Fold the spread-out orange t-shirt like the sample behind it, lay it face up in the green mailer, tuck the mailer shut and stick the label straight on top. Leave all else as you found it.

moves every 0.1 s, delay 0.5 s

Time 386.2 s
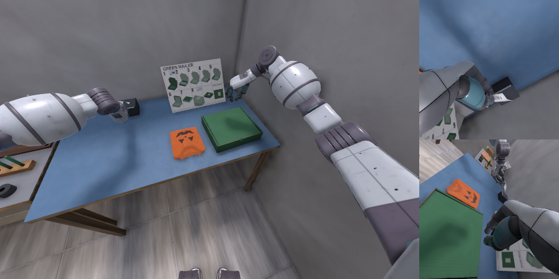C550 R537615425492597523401494491006t521545653i530572655m506571654e606587318 L379622414469520593491402518000t522451653i529437655m506436653e344560275 E500550

L529491484498498498500t502490497i499510496
L529492485499498497500m500503499
L530493486499499497500t502490497
L530494486499499497500e505498509
L530496487498499498500t503490497m500502499
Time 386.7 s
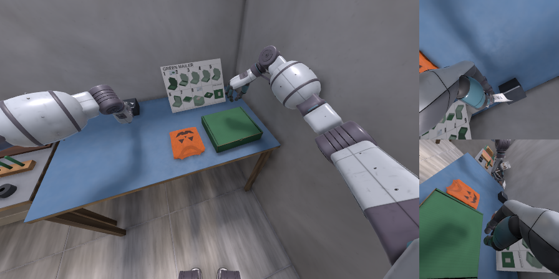C550 R537615425492597523401494491006t521545653i530572655m506571654e606587318 L391616405469523592487403520000t522451653i530437654m506436653e344559274 E500550

L530497487498498497500t502493498i500508497m500501499
L531500488498498497500
L532500489499498497500
L534500491499499497500
L536499491499499497500
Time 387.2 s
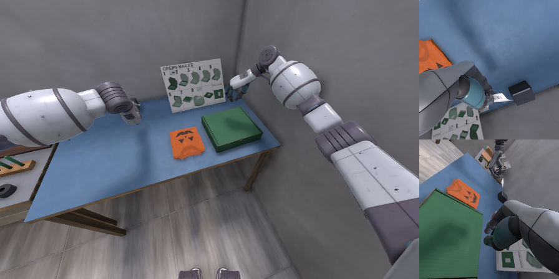C550 R537615425492597523401494491006t521545653i530572655m506571654e606587318 L407613397467527591481404522000t522451653i529437654m506436653e346559278 E500550

L538499492498499497500
L539500493498498498500
L540501495498498498500e520505526
L541501496499499497500
L542500498499499497500
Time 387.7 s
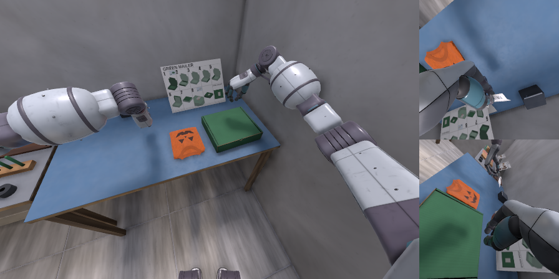C550 R537615425492597523401494491006t521545653i530572655m506571654e606587318 L423613392466531589476406524000t522451653i530437654m506436653e351562285 E500550

L543499498499498497500
L544499499498498497500
L544500499
L544501500499499497500
L544501500499499497500
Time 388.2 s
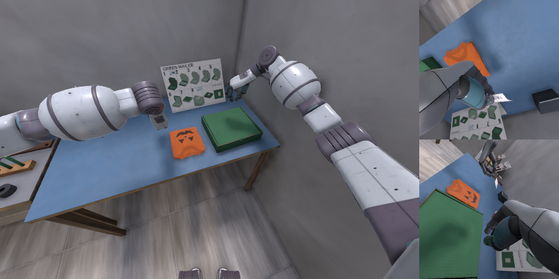C550 R537615425492597523401494491006t521545653i530572655m506571654e605587318 L441613389466535587471408525000t522451653i530437654m506436653e361566297 E500550

L543500501498498497500e532504524
L542500502498498497500
L542500503499499497500
L541502503499499497500
L539501503499499497500
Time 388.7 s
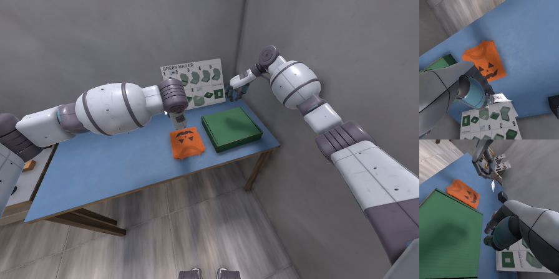C550 R537615425492597523401494491006t521545653i530572655m506571654e605587318 L465613388465539585466410527000t522451653i530437654m506436653e376571310 E500550

L537501503498499497500
L536501504499499498500
L535501504499499498500
L534502505
L533503504499499498500
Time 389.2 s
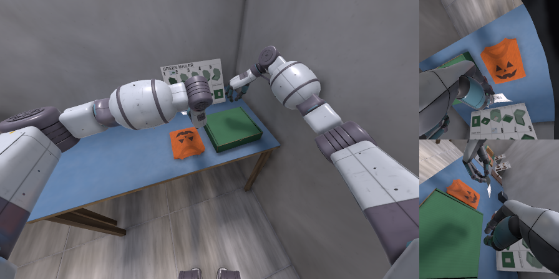C550 R537615425492597523401494491006t521545653i530572655m506571654e605587318 L486614389465543583461412528000t522451653i530437654m506436653e393573321 E500550

L532504505
L532505505
L532507505500500499500
L532507505500500498500e528502508
L530508506499500498500e526501507
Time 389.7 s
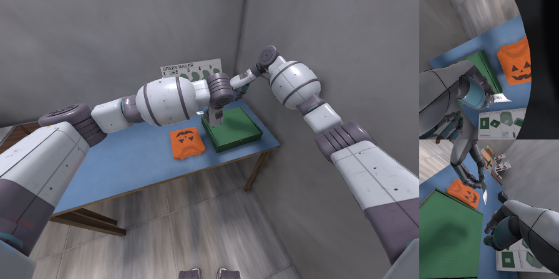C550 R537615425492597523401494491006t521545653i530572655m506571654e605587318 L501615391464545582458414529000t522451653i530437654m506436653e409576328 E500550

L528508506
L526508506500500498500
L524508506500500498500t503492498
L521507506t503491497i499509496
L519506505t503490497m500502499
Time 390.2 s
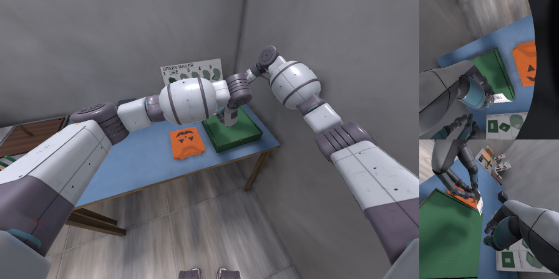C550 R537615425492597523401494491006t521545653i530572655m506571654e606587318 L519618394464547581455416529000t522451653i530437654m506436653e423577332 E500550

L517506505500499499500i500510496
L515505504t502492498i500509497m500502500
L512504504t502493498i500508497m500501500
L510503503
L508503503
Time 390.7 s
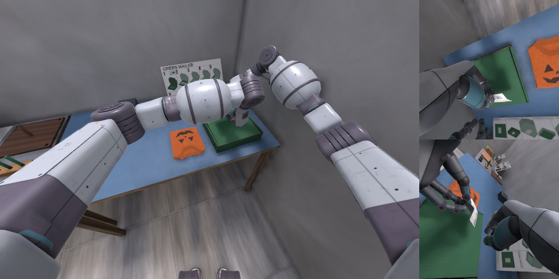C550 R537615425492597523401494491006t521545653i530572655m506571654e606587318 L530621397465548580454417530000t522451653i529437654m506436653e435578333 E500550

L507503502499500499500
L504502502
L503501501
Lt502491497i499509496m501501499
hold
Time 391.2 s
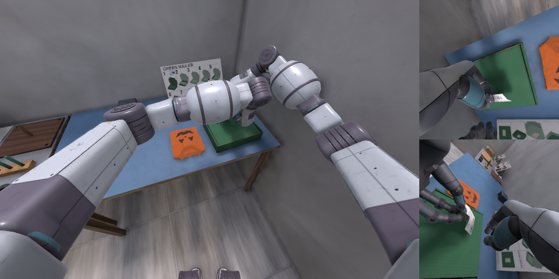C550 R537615425492597523401494491006t521545653i530572655m506571654e606587318 L537624399465548580453417529000t522451653i530437654m505436653e441579333 E500550

hold
Lt502493498i499508497
L500501500
L500502501501501499500
L500504501501501498500i500508497
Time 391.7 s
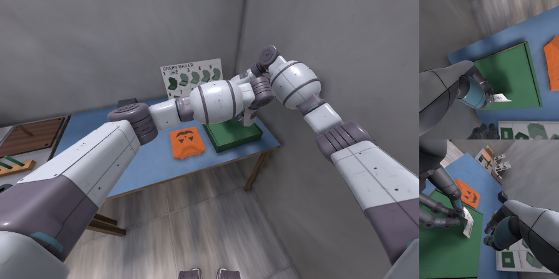C550 R537615425492597523401494491006t521545653i530572655m506571654e606587318 L538624399465549579452418530000t522451653i530437654m506436653e442579333 E500550

L500504500501501498500
L500505500501501498500
L500505501501501498500
L499505501501501497500
L500504501
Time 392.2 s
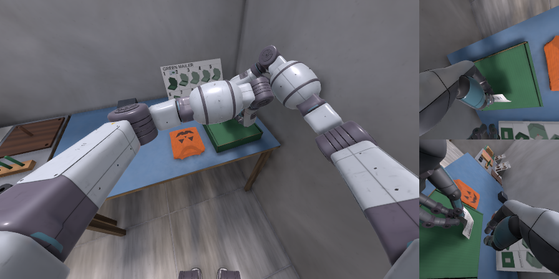C550 R537615425492597523401494491006t521545653i530572655m506571654e605587318 L538625400466549580452418530000t522451653i529437654m506436653e441580333 E500550

L499505501501501498500
L501505500501501498500
L500505500501501497500
L500504500
L500504501500501498500
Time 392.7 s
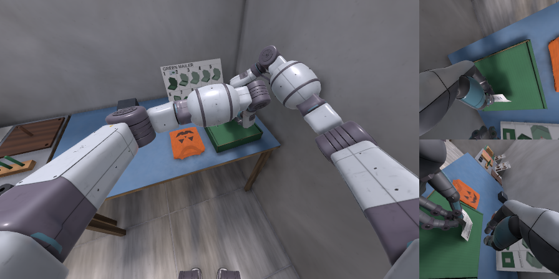C550 R537615425492597523401494491006t521545653i530572655m506571654e605587318 L538627400469549581449419529000t522451653i530437654m506436653e439582332 E500550

hold
L500502500500501499500
hold
hold
hold
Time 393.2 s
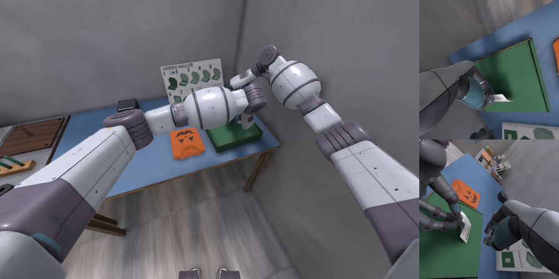C550 R537615425492597523401494491006t521545653i530572655m506571654e606587318 L538629400472549582446421529000t522451653i530437654m506436653e437584331 E500550

hold
hold
L499501500501499499500
L499501500501498499500
L499502500
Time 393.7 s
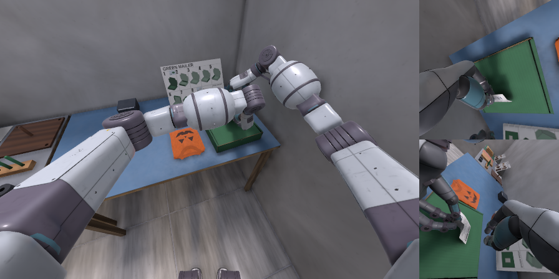C550 R537615425492597523401494491006t521545653i530572655m506571654e606587318 L539630400473550583446421529000t522451653i530437654m506436653e437585331 E500550

L500501501500498500500
L500502500500498499500
L500503500500498499500
L500503500
L500503500
L500503500
L500505500
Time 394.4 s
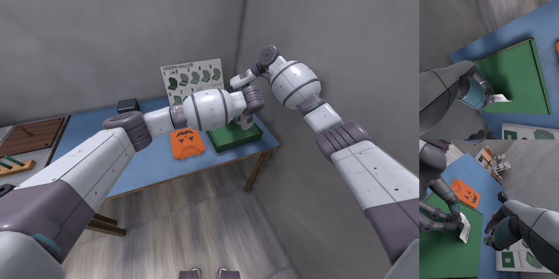C550 R537615425492597523401494491006t521545653i530572655m506571654e606587318 L538631400471549582444422527000t522451653i530437654m506436653e437585331 E500550

L500504500
L500504499
L500504498
L501504498
L501503498
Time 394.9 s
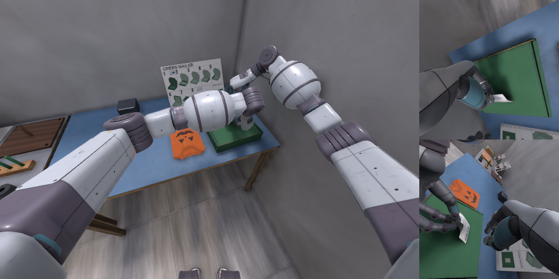C550 R537615425492597523401494491006t521545653i530572655m506571654e606587318 L538632400471549582443422527000t522451653i530437654m506436653e437586330 E500550

L501503498
hold
hold
L500500500
hold
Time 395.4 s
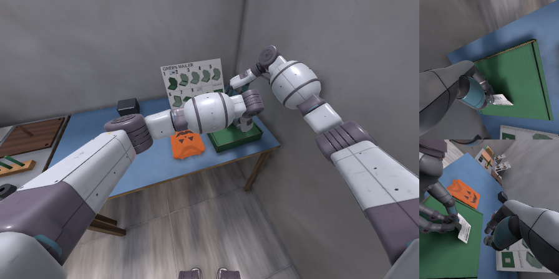C550 R537615425492597523401494491006t521545653i530572655m506571654e606587318 L538634400471549582443422527000t522451653i530437654m506436653e437587330 E500550

hold
R500500500499499500500
R500501500498499501500
R500502500497497501500 L501500500500499500500
R500505500495496502500
R498506500494495502500
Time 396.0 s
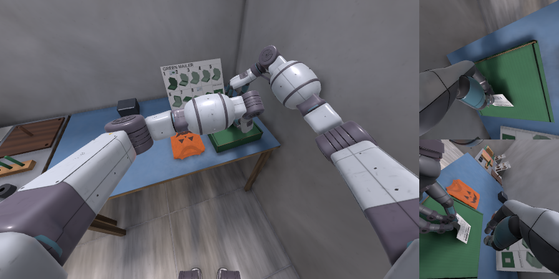C550 R537615425492597523401494491006t521545653i530572655m506571654e606587318 L538635399471549582443422527000t522451653i530437654m506436653e437588330 E500550

R498509499493494502500
R498511498493494502500
R498512497493494503500
R497514496493494503500 L501500500500499500500
R498515496493494502500
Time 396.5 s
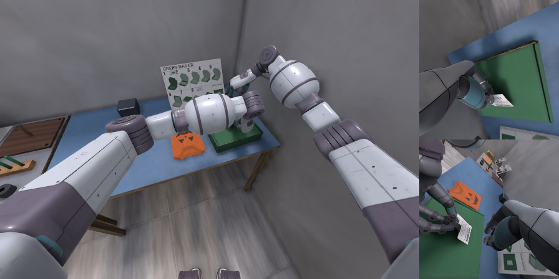C550 R537616425489598518401492487006t521545653i530572655m506571654e602585321 L539635399470549582443422526000t522451653i530437654m506436653e437588330 E500550

R497516496493494502500
R498517496494494502500 Lt503493498
R496518495495495502500
R497519494496496501500 L500500500500499500500
R497521493 L501500500
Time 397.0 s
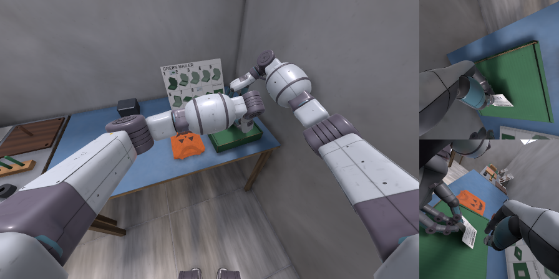C550 R535622423483598505404485478006t521545653i530572655m506571654e593584325 L539635399469549581443422526000t522451653i530437654m506436653e438588330 E500550

R498520493499499500500
R498516494
R499510496
R499504498
hold
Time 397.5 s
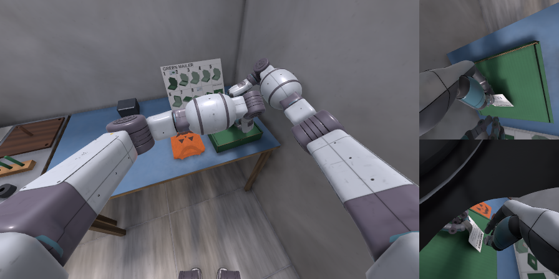C550 R534631420480598494406479471006t521545653i530572655m506571654e586584327 L539635399469549581442422525000t522451653i530437654m506436653e438588330 E500550

R500500500
hold
hold
R499500500
R498502499500500499500
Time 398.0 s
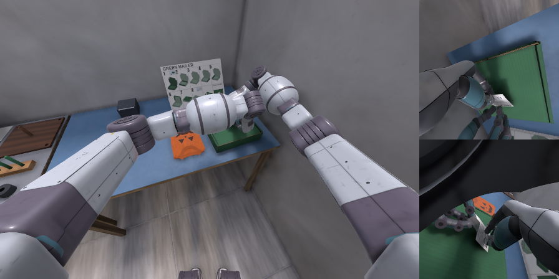C550 R533637418480598494407479471006t521545653i530572655m506571654e587587325 L539635399468549581442422525000t522451653i530437654m506436653e438588330 E500550

R497503499500500498500
R497504499
R497504499501500498500
R497506498
R498506499
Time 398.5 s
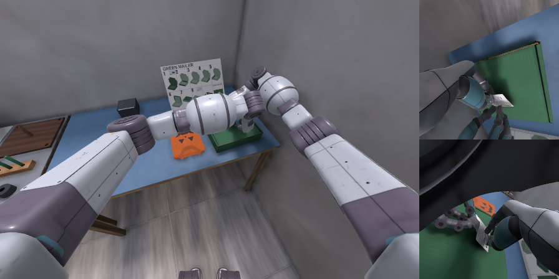C550 R533637418480598494406479471006t521545653i530572655m506571654e587588325 L539635399468549581442422525000t522451653i530437654m506436653e438588330 E500550

R499505499e501498500
R499504500e501498500
R500503500
R500504500 L500501500
R500503500
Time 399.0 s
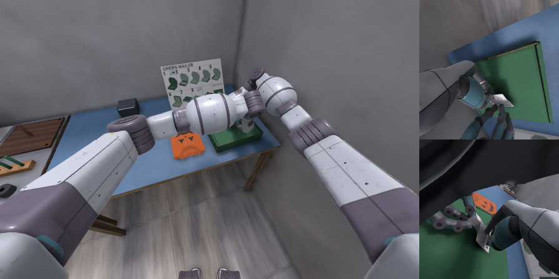C550 R532639417483598494406482471006t521545653i530572655m506571654e586589325 L539635399468549581442422525000t522451653i530437654m506436653e438588330 E500550

R500503500
R500504499
R500503500t500499500
R500503500
R500504500 Lt503491497i499509496
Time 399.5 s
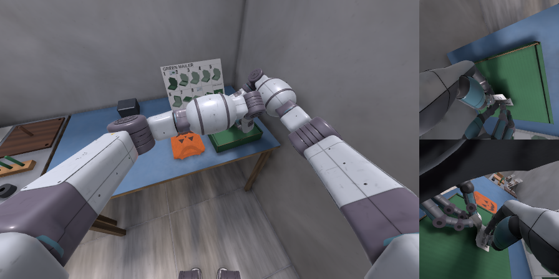C550 R531641417483598494406482471006t521545653i530572655m506571654e586589325 L539635399468549581442422525000t522451653i530437654m506436653e438588330 E500550

Rt500498501 Lt503490497i499510496m500502499
R500504500t499497501 Lt504488496i499511496m500503499
R500500500 L500500500
Rt499496501
hold
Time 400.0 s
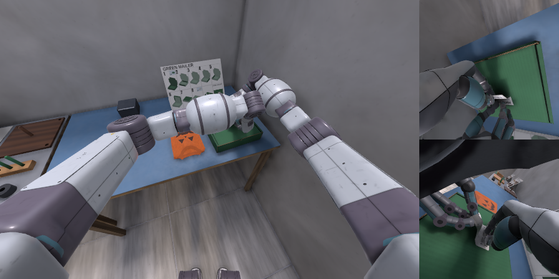C550 R531642417483598494406482471005t522546653i530572655m506571654e586589325 L539635399468549581442422525000t522451653i530437654m506436653e438588330 E500550

hold
Rt499497500
hold
Lt503493498i500508497m500501500
R500502500
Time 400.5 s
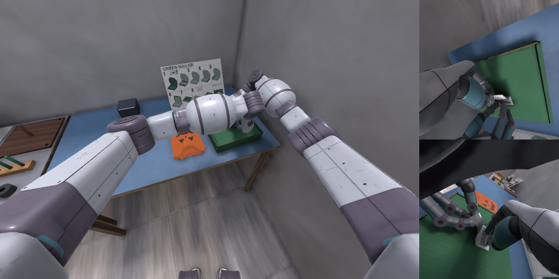C550 R531642417483598494406482471006t522545653i530572655m506571654e586589325 L539636399469549581442422525000t522451653i529437655m506437653e438588330 E500550

Rt498497501
Lt503492498
R500502500 Lt503491497i500509496m500501499
Lt503489497i499510496
Lt503488496i499511496m500502499
hold
Lt504488496i500512495
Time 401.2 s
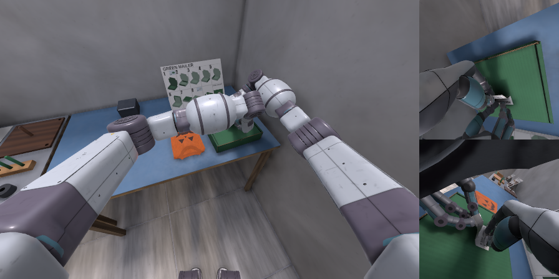C550 R531642417483598494406482471007t522544653i530572655m506571654e586589325 L539636400469549581442422525000t522452653i530437655m506436654e438588330 E500550

hold
hold
hold
Lt502493498i499507498
Lt500499500i500501500m500499500
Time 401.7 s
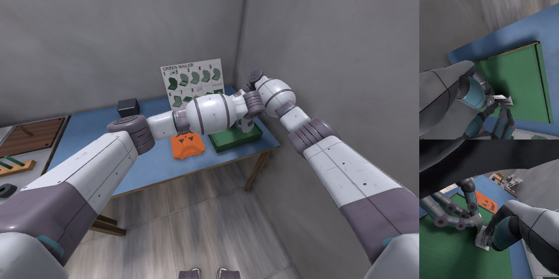C550 R531642417483598494406482471007t521545653i530572655m506571654e586589325 L539636400469549581442422525000t522451653i530438655m506437653e438588330 E500550

Lt500501500i500499500
hold
Lt500501500i500495501m500499500
Li500497500m500498500
Lt501503499i500499498m500495500
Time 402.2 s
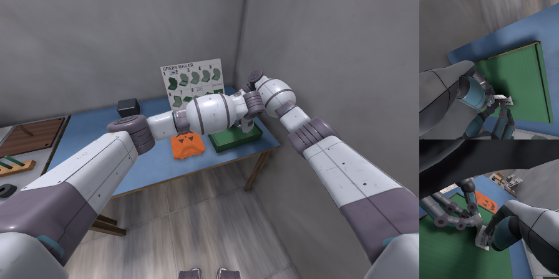C550 R531642417483598494406482471006t521545653i530572655m506571654e586589325 L539635400469549581442422525000t523452653i531437655m506437653e438588330 E500550

Lt500508499i501484498m500490500
Lt500511499i500480499m500488501
Lt499508500i499479498
Rt499497501 Lt500502500i498485499
Lt500498500i498491499m500498500
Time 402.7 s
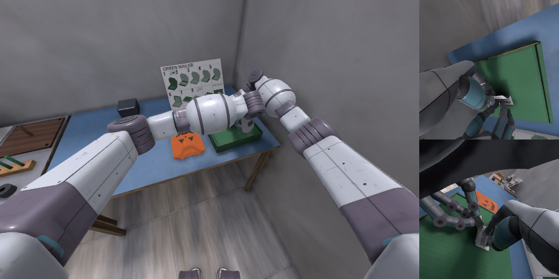C550 R531642417483598494406482471006t521545653i530572655m506571654e586589325 L539635400468549581442422525000t522454654i531438655m506435653e438588330 E500550

Li498499499
Li499502500
Rt499498501 Lt500499501i500503501m500500501
Li500505502m500501501
Li500507501m500501500
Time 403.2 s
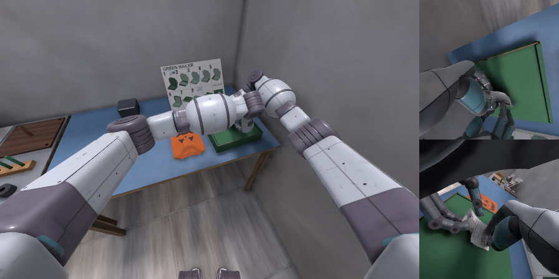C550 R531642417483598495406482471007t521544653i530571655m506571654e586589325 L539635400468549581442422525025t522464653i530415652m506422654e438588330 E500550

Li500506502
hold
Li501503501
Rt499497500
Li501502500
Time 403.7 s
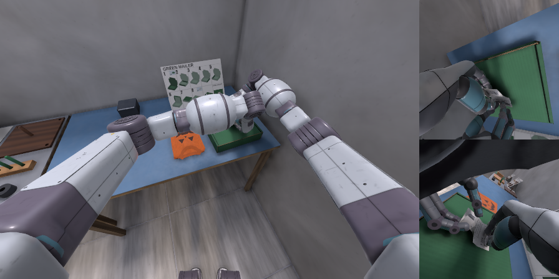C550 R531642417483598495406482471006t521545654i530571655m506571654e586589325 L539635400468549581442422525021t522462654i529418653m506422655e438588330 E500550

hold
Rt500497500 Li500501500
hold
L500500500
L501500498
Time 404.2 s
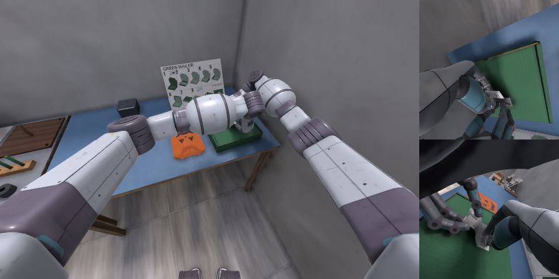C550 R531642417483598495406482471006t521545653i530571655m506571654e586589325 L539635399468549581442422525018t522462654i530423655m506422654e438588330 E500550

L502500496
R500503500t500498501 L502501494
L502500492
L502500490i500500499m501501500
L502499488
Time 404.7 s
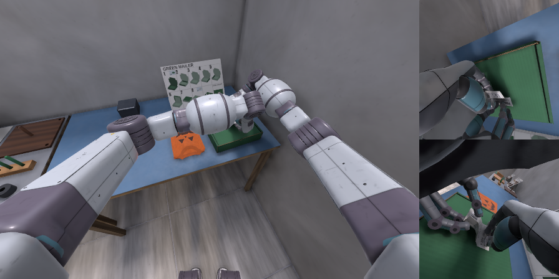C550 R531642417483598495406482471007t521544653i530571655m506571654e586589325 L539635399468549581442422525018t522462654i530423655m506422654e438588330 E500550

R500502500 L502499487
Rt498496501 L502497485
R500503500500500500500 L502496484m500502499
L498496486
L495496488m499501500
